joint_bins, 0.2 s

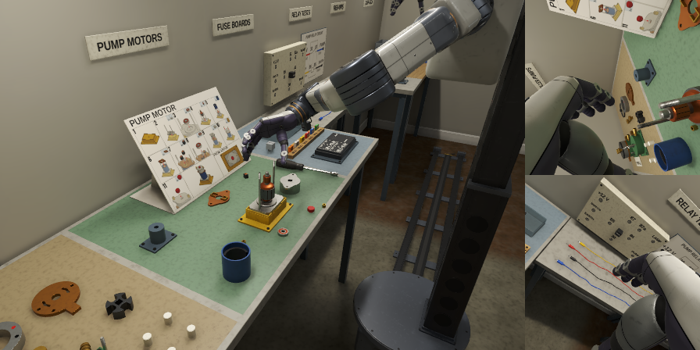R joints -47 65 93 129 93 -98 14, 305 -470 494, 0 0 -100, 100 0 0, 96, tips 15 -12 123, 21 106 124, 4 106 125, -13 107 122, -28 104 102. L joints 45 65 -81 115 5 -104 56, 433 467 194, -23 78 -59, -95 -30 -3, 87, tips 15 4 124, 21 -97 126, 4 -98 126, -12 -98 121, -28 -98 105. Torso joints 898. Camera 5 1210 608, 44 -76 -48, -86 -51 0

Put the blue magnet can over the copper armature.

128 128 128 128 128 128 128 255 128 128 128 128 128 128 128 128 128 128 128 128 128 128 128 125 132 140 118 147 131 143 233 128 128 128 128 128 128 128 128 128 128 128 128 128 128 128 128
